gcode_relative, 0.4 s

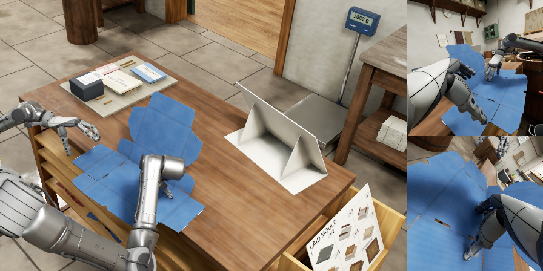R 614 -97 14, 22 2 -98, 3 100 3, 104, tips 9 -11 133, 25 112 135, 6 113 135, -11 113 132. L 489 187 115, 7 -64 -76, -77 45 -45, 104, tips 9 10 133, 24 -113 135, 7 -113 136, -12 -113 131. Base. Camera -127 -976 1189, 58 52 -63, 69 -72 5

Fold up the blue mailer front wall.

T1 G91 G1 X0.4 Y-0.1 Z-0.9
T1 M100 (middle) 0.4 -0.9 -0.4
T2 G91 G1 X-60.6 Y-82.0 Z-28.8 A7.6 B-17.2 C-11.6 S103.7
